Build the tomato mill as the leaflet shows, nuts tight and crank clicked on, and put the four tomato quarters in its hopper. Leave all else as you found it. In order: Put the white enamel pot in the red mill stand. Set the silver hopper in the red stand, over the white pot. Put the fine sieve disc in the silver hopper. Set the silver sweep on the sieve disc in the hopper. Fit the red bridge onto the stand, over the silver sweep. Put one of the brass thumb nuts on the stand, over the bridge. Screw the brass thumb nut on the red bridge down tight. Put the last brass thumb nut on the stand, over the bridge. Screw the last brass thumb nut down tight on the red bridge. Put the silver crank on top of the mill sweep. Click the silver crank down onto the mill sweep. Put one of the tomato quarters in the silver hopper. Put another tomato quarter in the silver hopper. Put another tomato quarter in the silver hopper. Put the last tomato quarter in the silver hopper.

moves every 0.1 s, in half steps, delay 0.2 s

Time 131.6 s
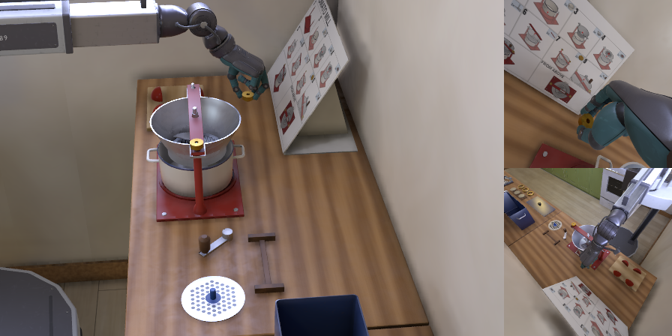C536 R497750674499600499600501502020t514528622i523561622m506565622r493529564l483531557e446698665

R478474505500462500500
R476474506501462502500
R475476504501462502500
R474478502501462502500
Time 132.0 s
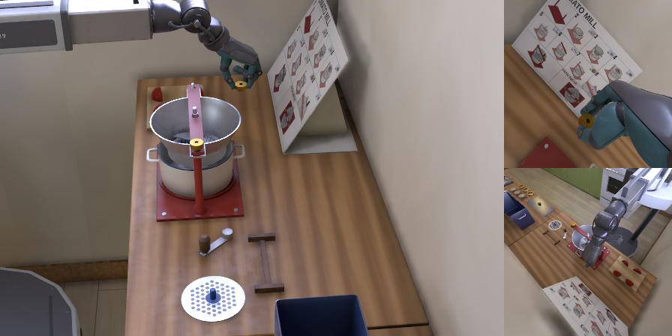C536 R493744676499600499595501531020t514528622i523561622m506565622r493529564l483531557e443693660

R474478502501464502500
R473480500501464502500
R472482498501462502500
R470484498503462501500
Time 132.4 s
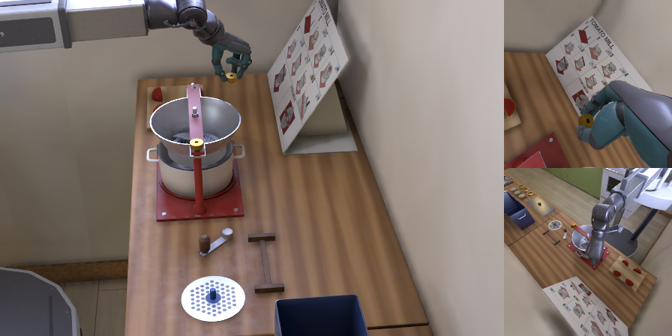C536 R487738677498600499582502557020t514528622i523561622m506565622r493529564l483531557e442688655

R469486496500462500500
R468488494500462500500
R467490492501462502500
R468494490501462502500
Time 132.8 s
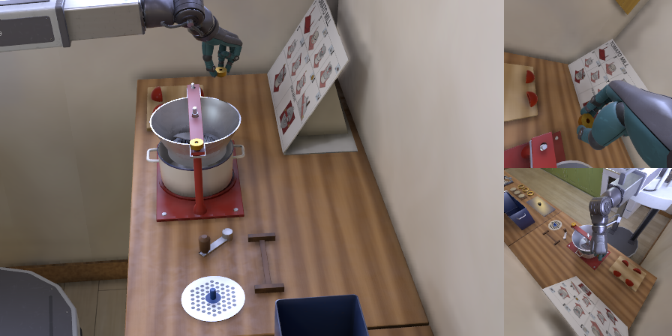C536 R480735676499600499563502578020t514528622i523561622m506565622r493529564l483531557e441685650

R468498490501462502500
R466500486501464502500
R464504482499468503500
R466510481499476503500
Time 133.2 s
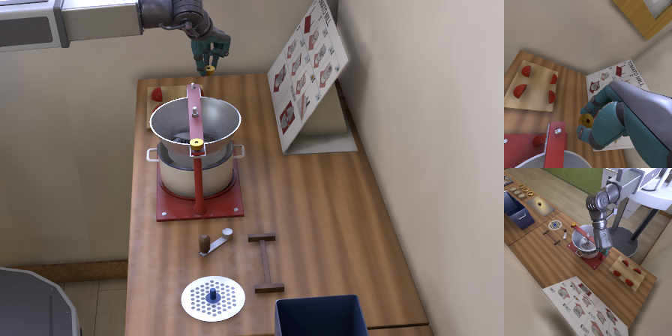C536 R472733675499600499537501593020t514528622i523561622m506565622r493529564l483531557e441684646

R471514483501486502500
R483510489501494502500t501511497i500495499m500495498
R495504496t500509497i500496499m500496498
hold
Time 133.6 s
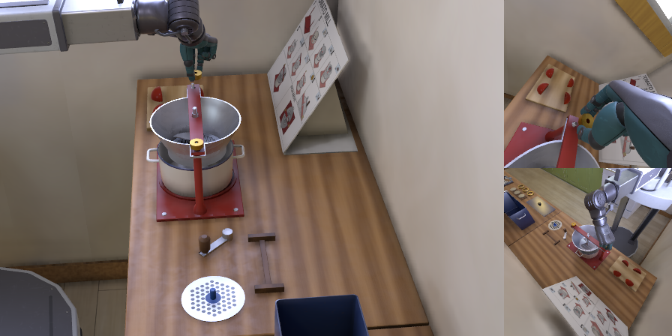C536 R464735671499600499519501598020t514528622i523561622m506565622r493529564l483531557e439686642

hold
Rt501509498i499497499
R500502500499500498500
R499504503
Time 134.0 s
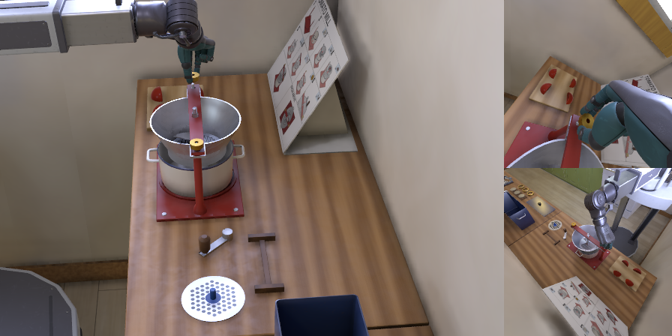C536 R464736671498600499519501598020t514528621i524560622m506566622r493529564l483531557e438686642

R499506503501500497500
R499508503501500497500
R498510501501500497500
R500510500
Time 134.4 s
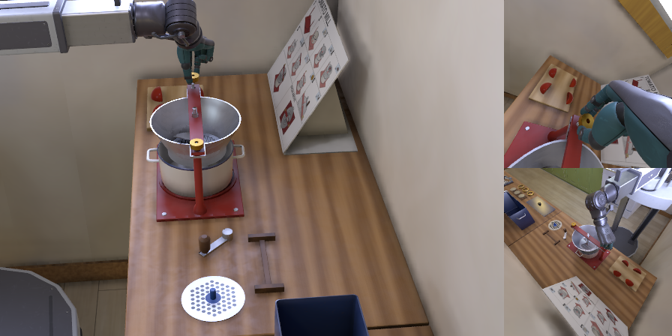C536 R463736671500600499519501598020t514527622i523561622m506566622r493529564l483531557e437687642

R502510499
R502510499t502509498
R502510499
R502508499
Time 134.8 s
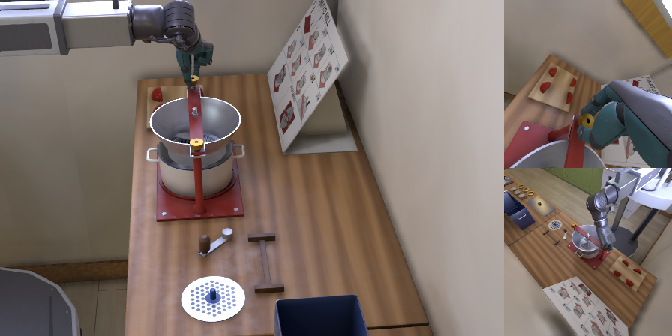C536 R463739671501600500519500598021t514527622i523561622m506566622r493529564l483531557e436689643

R502504499
R502500499t502511497i499496499
hold
Rm500495499
hold
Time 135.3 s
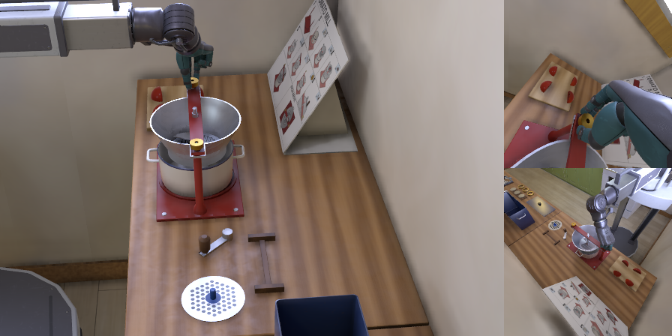C536 R463740671501600500519500598020t515528622i523561623m506565622r493529564l483531557e436690642

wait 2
R503500501500522500500t502515495i499493498m500493497r499500499
R503500501500550500500t502522492i499489497m500489496
R503500501502578499500t502523492
R501500502502598499500t503524491i498488497m499488496l500500501
R501500502500606500500t503527489i497487496m499486494
